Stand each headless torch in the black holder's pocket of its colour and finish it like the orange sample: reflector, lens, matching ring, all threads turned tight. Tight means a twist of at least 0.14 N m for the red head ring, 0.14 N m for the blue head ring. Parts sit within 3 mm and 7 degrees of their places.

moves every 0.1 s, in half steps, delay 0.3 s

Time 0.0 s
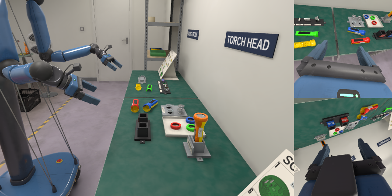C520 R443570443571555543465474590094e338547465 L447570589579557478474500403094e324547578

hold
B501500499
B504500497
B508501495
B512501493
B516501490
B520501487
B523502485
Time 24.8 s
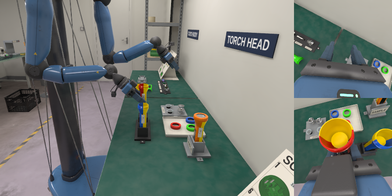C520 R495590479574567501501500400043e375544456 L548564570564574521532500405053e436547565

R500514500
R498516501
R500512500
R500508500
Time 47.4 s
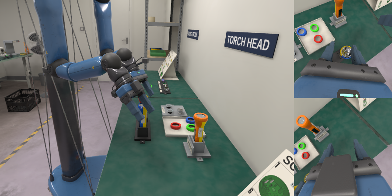C520 R498574403558574467450500414066e397544463 L501575456552574458436500423053e435543551

L567524587499476498500
L565528585500474500500
L564534583500474500500
L564538583501476498500
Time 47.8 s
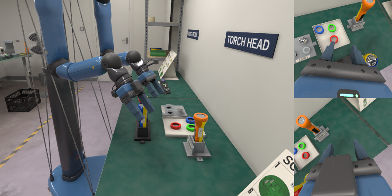C520 R498574403558574467450500414066e397544463 L516579475559574467451500413053e434544557

L564542581501476498500
L561544580499476498500
L561546578499476498500
L558548577500478500500
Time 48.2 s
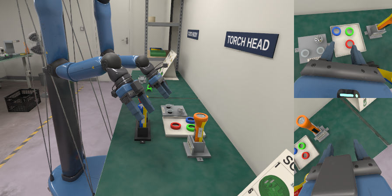C520 R498574403558574467450500414066e397544463 L531587493565573479469500405053e434544560

L554546572500480500500
L549544561500482500500
L535544535500488500500
L522538512
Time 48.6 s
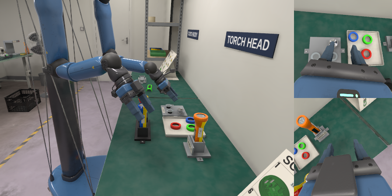C520 R498574403558574467450500414066e397544463 L544598511567573490486500401053e437544560

L509524503
hold
hold
hold
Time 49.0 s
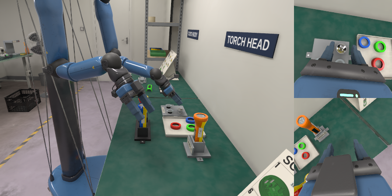C520 R498574403558574466450500414066e397544463 L551607517568573495493499400053e443543558

hold
hold
L504512499
L508524498
L512532499
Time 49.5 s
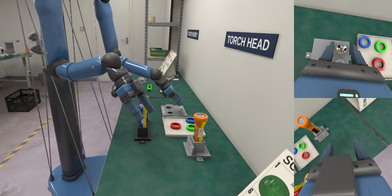C520 R498574403558574466450500414066e397544463 L551607518568573495493500400053e444543557

L512534499
L508528500
L506518500
L502510501
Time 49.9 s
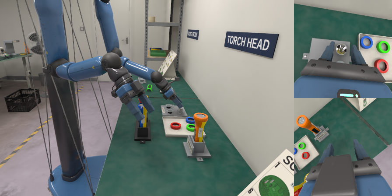C520 R498574403558574466450500414066e397544463 L553611517568573495493500400053e447542556

hold
hold
L500500500502500499497
L500500500
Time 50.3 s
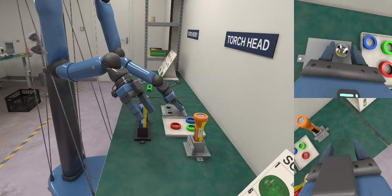C520 R498574403558574467450500414066e397544463 L555617517568573495493500400053e450541554

hold
hold
L500500500500500500497
hold
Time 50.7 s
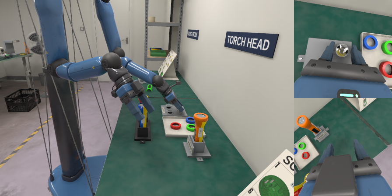C520 R498574403558574467450500414066e397544463 L555617517568573496493501400052e450541554

L500498500500500500497
hold
L500500500500500500497
hold
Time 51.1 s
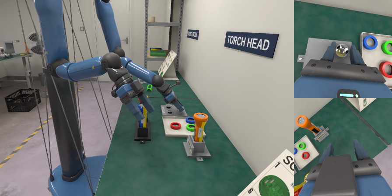C520 R498574403558574466450500414066e397544463 L555617517568573496493501400044e450541554

L500500500500500500497
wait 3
L500478500
L498456499
L484438488499504498500
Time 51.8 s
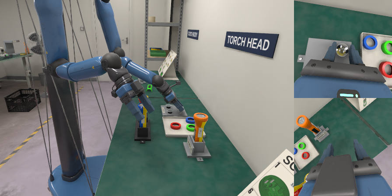C520 R498574403558574467450500414066e397544463 L555617517568573496493501400041e450541554

L466430477499508498500
L449428463500512500500
L438432454502516499500
L435436448502518499500
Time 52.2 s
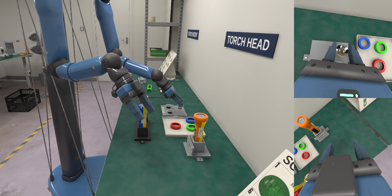C520 R498574403558574467450500414066e397544463 L552606515568573494491500400041e446542556

L435436448500520500500
L435436448500520500500
L435436448500520500500
L432436447498520501500
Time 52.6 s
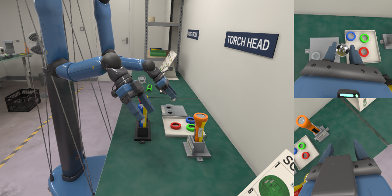C520 R498574403558574466450500414066e397544463 L538591505567573486479501402041e436544560

L432438445498520501500
L430444446500522500500
L427452442501524502500
L422480440499524502500
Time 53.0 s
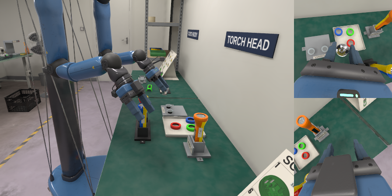C520 R498574403558574466450500414066e397544463 L523577494564573476464501407041e430544564

L422508442499522502500
L438518452500518500500
L456518465500512500500
L478512483
